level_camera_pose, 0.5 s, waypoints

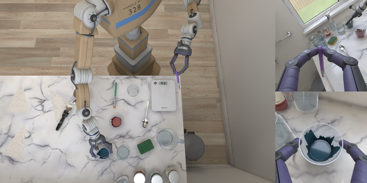R -206 1057 -138, 21 65 -73, -96 -1 -28, 79, tips 0 -49 146, 0 46 146. L 212 827 306, -29 21 -93, -84 41 35, 4, tips 0 9 146, 0 -12 146. Camera 2028, 0 97 23, 100 0 0
R448764216521565427404499472079t500500500i500500500 L553707326471521407416541535004t500500500i500500500

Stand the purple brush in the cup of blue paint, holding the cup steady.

R448764216521565427404499473070t500504500i500492498 L553707326471521407416541535000t500491496i500514494
